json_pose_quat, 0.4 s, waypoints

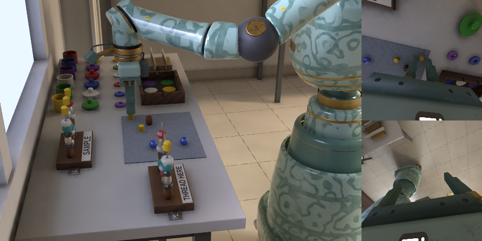R 334 -307 277, 0 0 -100, 0 -100 0, 110. L 599 265 36, 1 0 -100, 12 -99 0, 22. Camera 501 1329 520, -2 -90 -44, -100 2 -1
{"right": {"position": [0.334, -0.307, 0.277], "rotation": [0.000, -1.000, 0.001, 0.000], "gripper": 0.110}, "left": {"position": [0.599, 0.265, 0.036], "rotation": [0.001, -0.998, -0.058, -0.003], "gripper": 0.022}}

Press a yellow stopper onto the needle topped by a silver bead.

{"right": {"position": [0.334, -0.307, 0.276]}, "left": {"position": [0.599, 0.266, 0.021], "rotation": [-0.001, -0.998, -0.059, -0.003]}}
